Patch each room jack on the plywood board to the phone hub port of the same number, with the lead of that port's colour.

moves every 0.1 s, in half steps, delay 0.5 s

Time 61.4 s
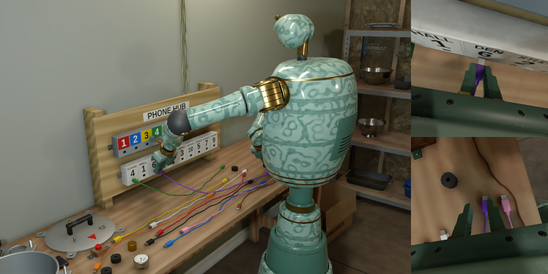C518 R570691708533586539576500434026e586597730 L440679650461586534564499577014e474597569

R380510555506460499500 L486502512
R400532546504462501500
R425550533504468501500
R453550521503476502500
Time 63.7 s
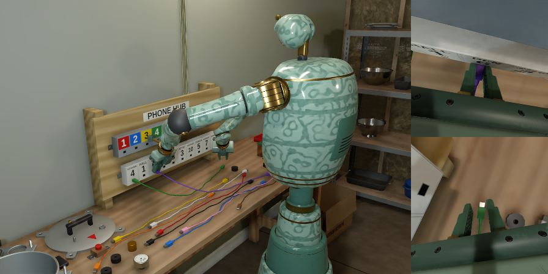C518 R518695731505581558600500492026e568602710 L438679652461586533564499577014e474598571

R495536493
R497532498500496503500
R500524500
R501518498
R501510498
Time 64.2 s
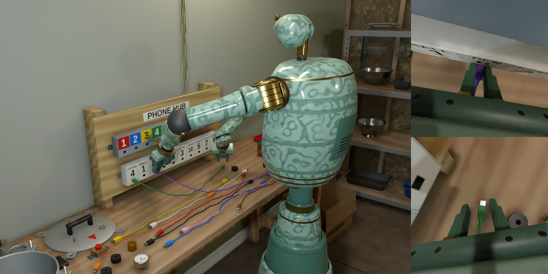C518 R518699730502581559600500497035e568606708 L438679652461586534564499577014e474598571

hold
hold
hold
hold
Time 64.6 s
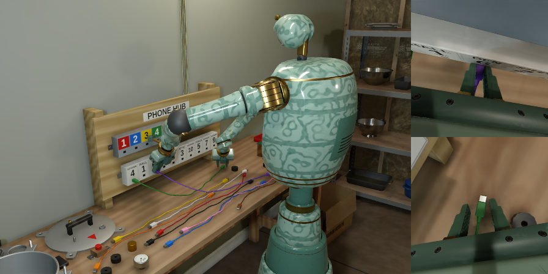C518 R517705730499581559600500500035e569611705 L438679652461585534564499577014e474598570

hold
R500498500
hold
R501498498
hold
hold
R500500500500500500465
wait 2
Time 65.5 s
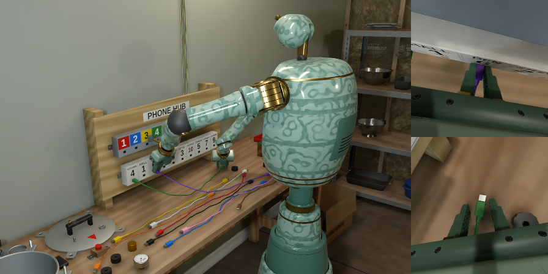C518 R517706729499581559600501500035e569612705 L438679652461585534564499577014e474598570

hold
hold
hold
hold
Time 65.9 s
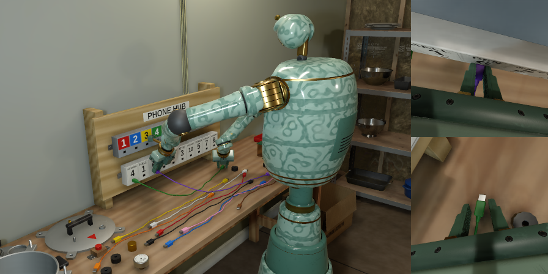C518 R517706729499581559600501500017e569612705 L438679652461585534564499577014e474598570

hold
hold
hold
R501486498 L502500497
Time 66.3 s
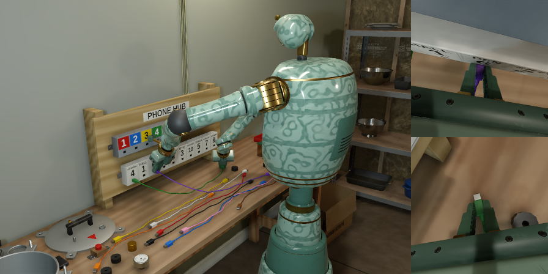C518 R517706729499581559600501500014e569612705 L438679652461585534564499577014e474598570

R507470495500502500500
R521454483501508498500e502462532
R536448467500518497500e501456531
R554456448498532499500
R572470432500544497500 L504500495
R586486420500554497500
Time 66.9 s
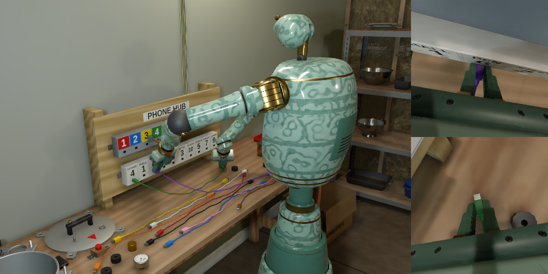C518 R517703729499581559600501500014e568609707 L438679652461585534564499577014e474598570

R591496414500558497500
R586504418501556498500
R573512428501548498500
R559524442500538497500
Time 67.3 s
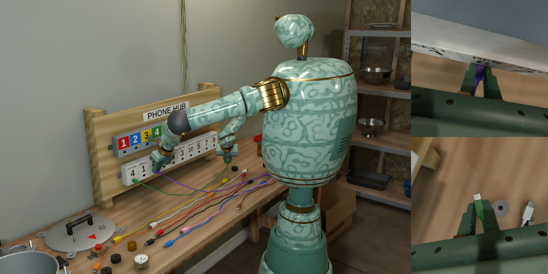C518 R528695718512581557598501479014e568601712 L438679652461585534564499577014e474598570

R545530456498530499500
R527536473500518500500
R514536486500508500500
R508532493
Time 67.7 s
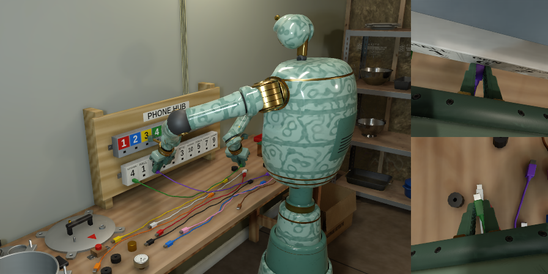C518 R545695702532581549583501444014e569604711 L438679652460585534564499577014e474598570

R504524498
hold
R500504500
hold
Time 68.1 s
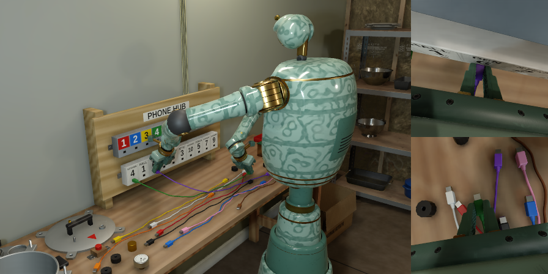C518 R552703696540581543574500432014e570611707 L438679652460585534564499577014e474598570

hold
R501498498
hold
R501498498500502500500
